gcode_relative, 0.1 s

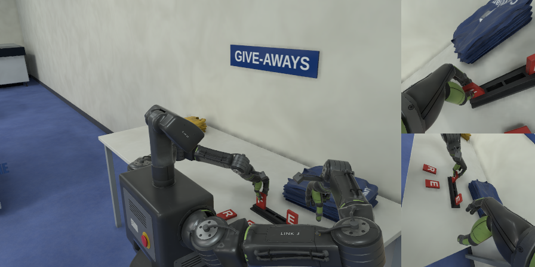R 476 -178 209, 2 1 -100, 57 82 2, 66, tips 15 6 124, 24 88 126, 6 87 125, -10 40 66, -21 39 59. L 559 153 73, 7 -3 -100, -99 -12 -7, 6, tips 14 -34 124, 23 -54 126, 5 -56 125, -10 -43 56, -22 -42 51. Base. Camera -340 -766 828, 51 79 -34, 83 -55 -3

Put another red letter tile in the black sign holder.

T1 G91 G1 X0.0 Y0.0 Z0.0 A0.0 B0.0 C0.0 S66.6
T2 G91 G1 X-0.1 Y0.4 Z-1.2 A0.0 B0.0 C0.0 S0.0
